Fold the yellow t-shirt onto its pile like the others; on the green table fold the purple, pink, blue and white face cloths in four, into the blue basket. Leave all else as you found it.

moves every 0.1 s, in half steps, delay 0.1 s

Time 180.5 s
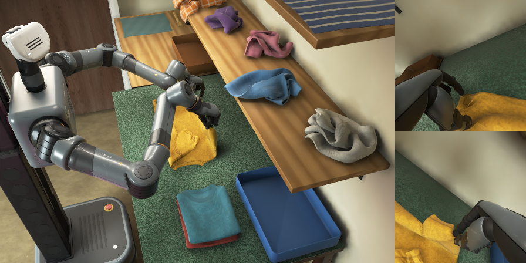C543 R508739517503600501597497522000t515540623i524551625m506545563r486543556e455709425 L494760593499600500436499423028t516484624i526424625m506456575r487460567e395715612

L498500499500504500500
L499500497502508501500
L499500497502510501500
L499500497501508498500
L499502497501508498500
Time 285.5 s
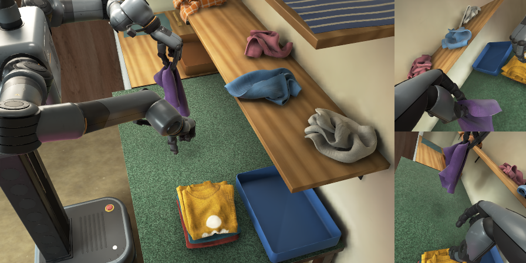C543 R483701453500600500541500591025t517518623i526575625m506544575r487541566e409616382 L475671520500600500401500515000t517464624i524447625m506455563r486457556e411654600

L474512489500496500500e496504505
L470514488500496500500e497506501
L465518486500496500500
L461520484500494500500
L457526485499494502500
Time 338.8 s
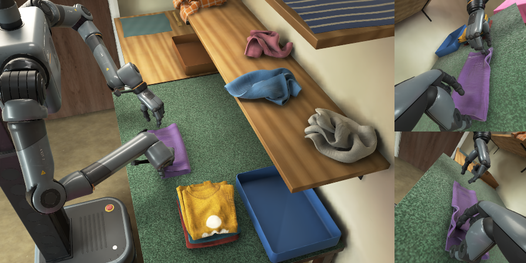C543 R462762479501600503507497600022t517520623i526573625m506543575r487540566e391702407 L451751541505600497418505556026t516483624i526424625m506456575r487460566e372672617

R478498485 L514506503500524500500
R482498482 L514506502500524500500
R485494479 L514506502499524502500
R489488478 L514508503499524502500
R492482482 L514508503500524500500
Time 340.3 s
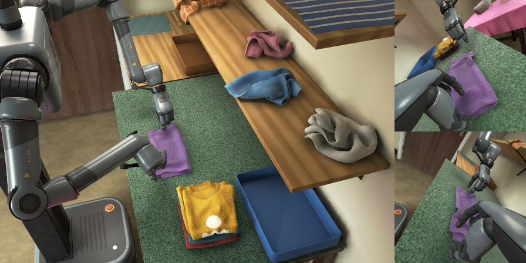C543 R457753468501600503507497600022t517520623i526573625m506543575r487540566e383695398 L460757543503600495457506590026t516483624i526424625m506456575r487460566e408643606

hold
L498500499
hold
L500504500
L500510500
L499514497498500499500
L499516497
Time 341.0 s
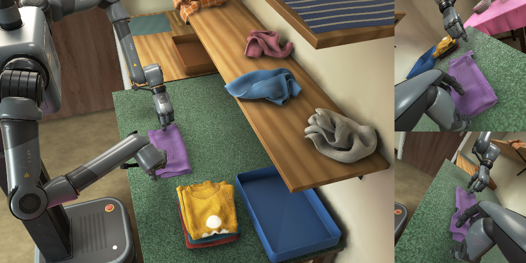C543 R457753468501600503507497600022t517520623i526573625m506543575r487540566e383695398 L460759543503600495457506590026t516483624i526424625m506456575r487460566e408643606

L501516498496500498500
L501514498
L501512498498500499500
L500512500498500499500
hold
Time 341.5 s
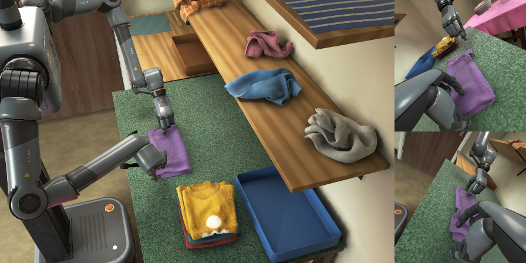C543 R457753468501600503507497600022t517520623i526573625m506543575r487540566e383695398 L460763542504600492457508590026t516483624i526424625m506456575r487460566e408648605

L500502500
hold
hold
L500502500
L500504500
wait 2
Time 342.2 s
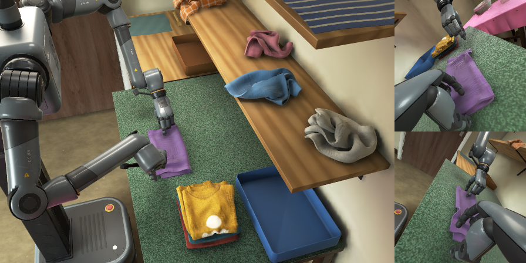C543 R457753468501600503507497600022t517520623i526573625m506543575r487540566e383695398 L460764542504600492457509590026t516483624i526424625m506456575r487460566e408649605

L500502500
L500506500
hold
Li500499501
hold
R500500500
Lt501497500i500503500
L500504500504500502500t500495500i499507500
L500504500507500503500
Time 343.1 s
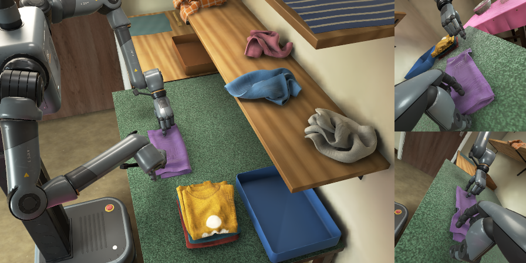C543 R457753468501600503507497600022t517520623i526573625m506543575r487540566e383695398 L460764542504600492457509590026t516483624i526425625m506456575r487460566e409649605

Lt500495500i499508499
L498506504t500496500i500503499
Lt500496500
Lt500496500
Lt500496500i500501500
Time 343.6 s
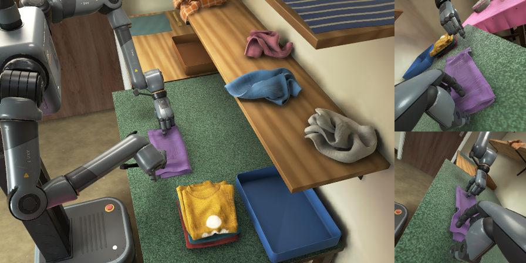C543 R457753468501600503507497600022t517520623i526573625m506543575r487540566e383695398 L460764541503600495457506590018t517477624i526428625m506456575r487460566e409649604

Lt500496500
Lt500496500
Lt500496500
Lt500496500
Lt500496500
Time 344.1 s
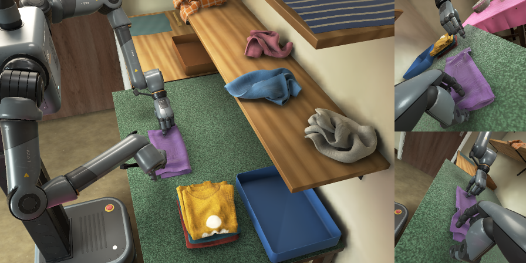C543 R457753468501600503507497600022t517520623i526573625m506543575r487540566e383695398 L460764541503600495457506590013t517471624i526427625m506456575r487460566e409649604

Lt500496500
Lt500496500
Lt500496500
Lt500495500
Lt500495500
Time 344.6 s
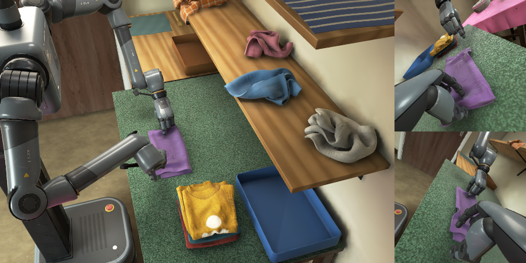C543 R457753468501600503507497600022t517520623i526573625m506543575r487540566e383695398 L460764541503600495457506590008t517466624i526427625m506456575r487460566e409649604

Lt500495500
Lt500495500
Lt500495500
Lt500495500
Li500503499
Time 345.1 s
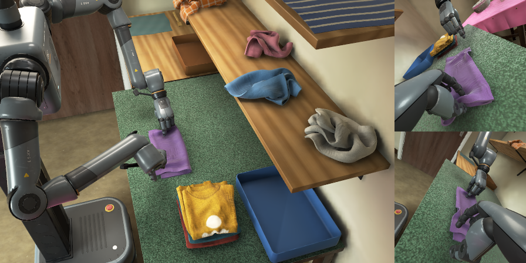C543 R457753468501600503507497600022t517520623i526573625m506543575r487540566e383695398 L460764541503600495457506590001t517459624i526427625m506456575r487460566e409649604

Lt501494497i499509498m500500499r500500499
Lt501489495i499514497m500500497r500500497
Lt502488495i499516497
Lt501491496m500500497r500500497
Lm500500497r500500497
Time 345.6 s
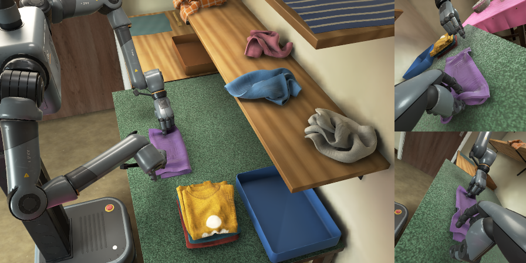C543 R457753468501600503507497600022t517520623i526573625m506543575r487540566e383695398 L460764541503600495457506590000t517452622i526430625m506456572r487460564e409649604

Lm500500497
Lm500500497r500500497
Lm500500497r500500497
R500500500 L498504504m500500497
R502498496 L499500502m500500497r500499498
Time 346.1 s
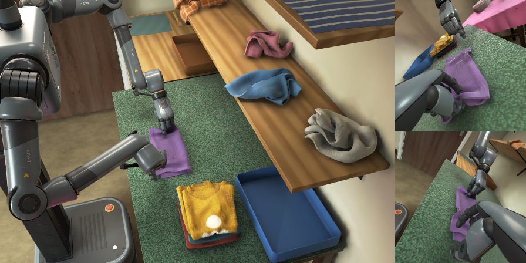C543 R457753468501600503507497600022t517520623i526573625m506543575r487540566e383695398 L460764541503600494457506590000t517452622i526431625m506456568r487460560e409649604

R503496493 L500498500504500502500m500500497r500499498
R503492486 L502494496m500499498
R503490482 L500492494504500502500m500499498r500499499
R505488478 L500494494
R505486476e496496494 L502496496r500499499
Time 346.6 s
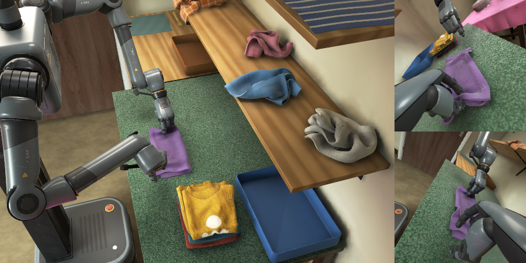C543 R458751466501600503507497600022t517520623i526573625m506543575r487540566e383694397 L460763541502600497457504590000t517453622i525433625m506455564r487458557e409648604

R508486475 L502496496
R506486474 L502496494t502491497
R507486473 L503492493
R507486473 L503488488
R506486474 L505482483i499511497
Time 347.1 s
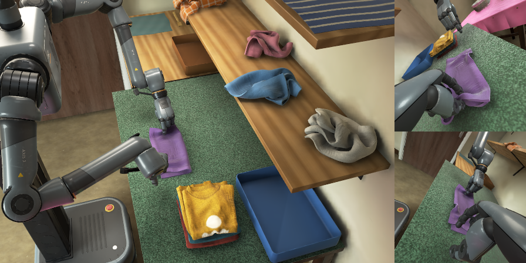C543 R459747459501600503507497600022t517520623i526573625m506543575r487540566e382692394 L461761539501600497457503590000t517452622i525433625m506455563r486457556e410647604

R506486474 L506480479t502491497
R506486474 L505478476
R507486473 L506476474i499512497
R507486473 L506474474t502490496
R506486474 L507476473
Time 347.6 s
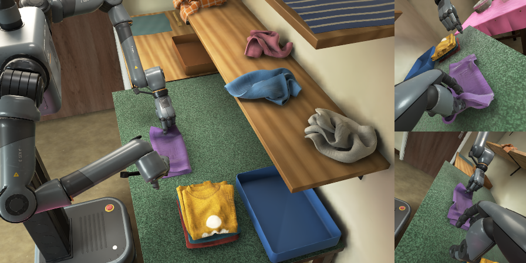C543 R461743451501600503507497600022t517520623i526573625m506543575r487540566e382689392 L462756533502600497457503590000t517452622i525432625m506455563r486457556e411645603

R506486474 L509476473
R507486473 L507478473
R506486474 L507478473
R506486474 L507478473
R506486474 L507478473
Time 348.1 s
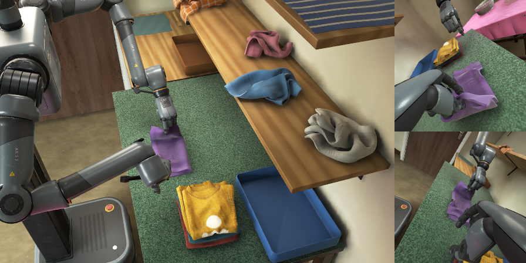C543 R463739444501600503507497600022t517520623i526573625m506543575r487540566e382687389 L465749526502600497457503590000t517452622i525432625m506455563r486457556e413643601

R505486476 L508478471
R504490480 L509480473
R504492484 L507484477
R503494488 L505490483
R501496492 L502492490
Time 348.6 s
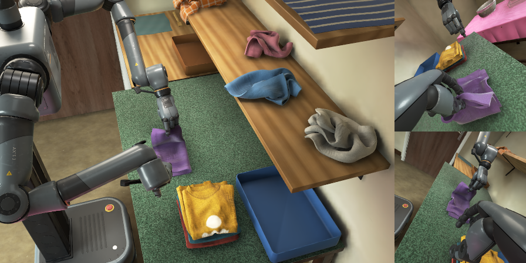C543 R464736438501600503507497600022t517520623i526573625m506543575r487540566e382685388 L467744518501600497457503590000t517452622i525432625m506455563r486457556e415642598

hold
R500498500
L500500500
hold
L501500498
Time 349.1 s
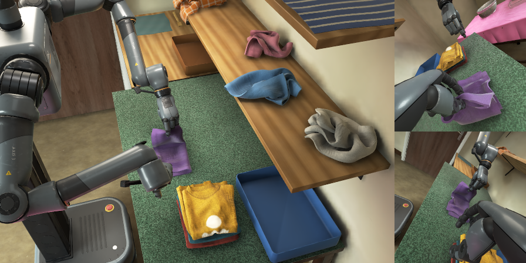C543 R465735437501600503507497600022t517520623i526573625m506543575r487540566e382685388 L467743517502600497457503590000t517452622i525432625m506455563r486457556e416642598

L501502492
L504504484
L505506476502500501500
L508510471
L507512466502500501500
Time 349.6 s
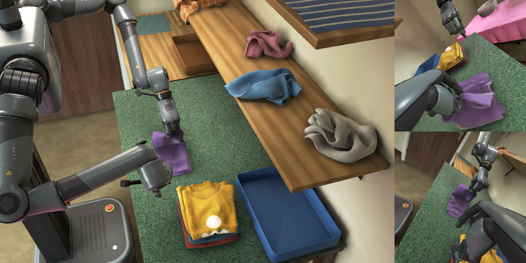C543 R465735437501600503507497600022t517520623i526573625m506543575r487540566e382685388 L468744513501600498457503590000t517452622i525432625m506455563r486457556e417643596

L508512464502502501500
L509512467504502502500
L509514467
L507518466
L507520468
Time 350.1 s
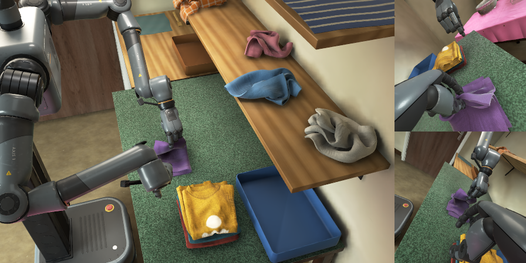C543 R465735437501600503507497600022t517520623i526573625m506543575r487540566e382685388 L470748503500600500458500591000t517452622i525432625m506455563r486457556e422647587

L508520471
L506522470
L506522470
L507522473
L505524476
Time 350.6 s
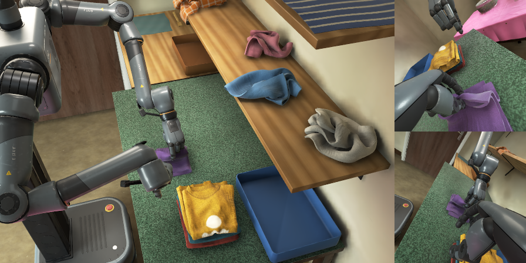C543 R465735437501600503507497600022t517520623i526573625m506543575r487540566e382685388 L472754495500600500458500591000t517452622i525432625m506455563r486457556e424654579

L504522480
L503516486
L501510492
hold
L501500498
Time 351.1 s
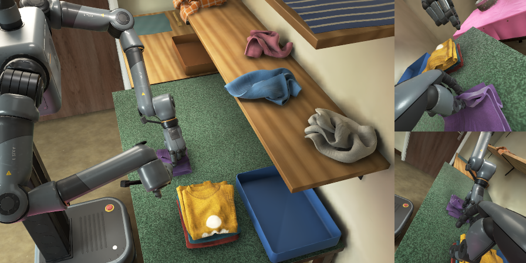C543 R465735437501600503507497600022t517520623i526573625m506543575r487540566e382685388 L473759491500600500458500591000t517452622i525432625m506455563r486457556e424659574

hold
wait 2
L500500494t501492497m500500501r500500501e503496493
L503500488t501503500i500507498m500501504r500501504e503500488
L504502484t500518501i500501499m500499507r500503507e505500483
L503502486t500522501i500498500m500501510r500501506
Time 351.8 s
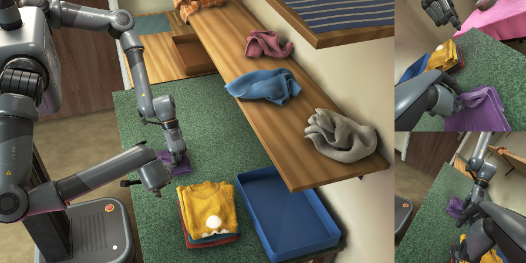C543 R465735437501600503507497600022t517520623i526573625m506543575r487540566e382684388 L474759489500600500458500591000t516454623i525433625m506456566r487458559e425659572

L503500486t500523500i500496500r500500506
L504500484t500518500r500500504
L506500481t500507500i500499500m500500502
L507500477t501500500
L509500473t500497500r500500501
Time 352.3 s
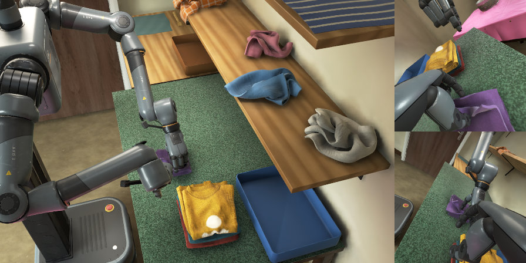C543 R465735437501600503507497600022t517520623i526573625m506543575r487540566e382685388 L475759484500600500458500591021t517480623i526430624m506456575r487460566e426659568

L507500473t500495500i500501500
L507500473t500492499i499505499m500500498r500500498
L507500473t500499500i500499500m500500499r500501500
L509500473t500502500m500500501r500500501
L508500475i500497501m500500501r500500501
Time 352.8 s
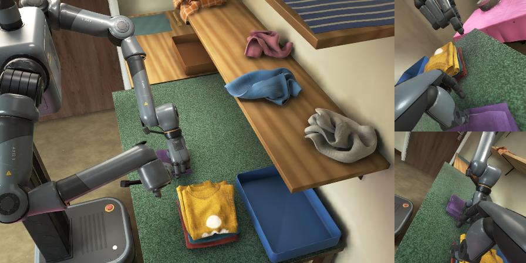C543 R465735437501600503507497600022t517520623i526573625m506543575r487540566e382685388 L477759477500600500458500591013t517474623i525432624m506456574r487460566e427659559

L506490481
L503482486
L504478491
L501476492
L500476500500498500500
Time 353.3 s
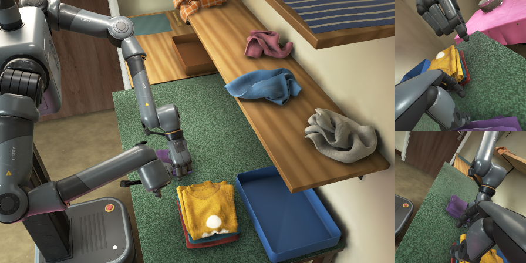C543 R465735437501600503507497600022t517520623i526573625m506543575r487540566e382685388 L479755472500600500458500591017t517477623i526430625m506456575r487460567e428657555

L497474512500496500500e504482521
L492466520500494500500
L490456530500492500500
L485448543500490500500
L479444552500488500500
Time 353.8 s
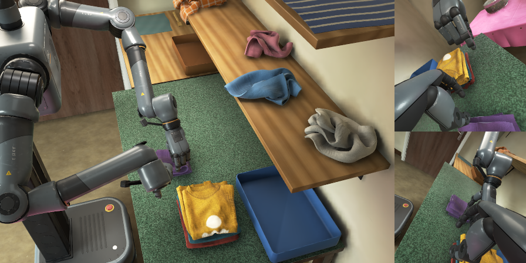C543 R465735437501600503507497600022t517520623i526573625m506543575r487540566e382684388 L477745477500600500453500588017t517477623i526430625m506456575r487460567e428653564

L475448561499484502500
L472454569499482502500
L470460574500482500500
L467464575502482501500e463480576
L466468577501482503500
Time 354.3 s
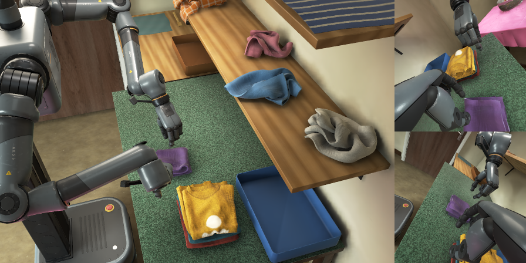C543 R465735437501600503507497600022t517520623i526573625m506543575r487540566e382684388 L470732496501600500439501579017t517477623i526430625m506456575r487460567e421649588

L468472578499482502500
L470474579500482500500
L469474580500482500500
L469474580500480500500
L471476581499478497500e430478556
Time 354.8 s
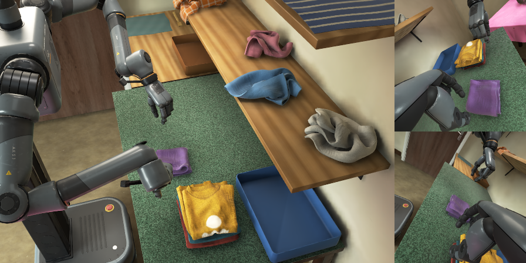C543 R465735437501600503507497600022t517520623i526573625m506543575r487540566e382684388 L461724518501600499426501567017t517477623i526430625m506456575r487460567e406645608

L471476581499478497500
L471478581499478497500
L472478579497478497500
L471480581497478497500
L474480580499480497500
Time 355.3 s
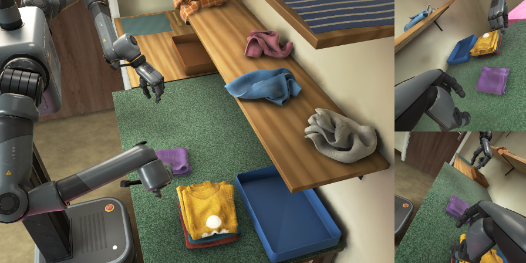C543 R465735437501600503507497600022t517520623i526573625m506543575r487540566e382684388 L453717540505600498413506550017t517477623i526430625m506456575r487460567e383640622

L475482576499480497500
L477486566498482499500
L482490555498486499500
L487494542499490497500
L491496529501494498500
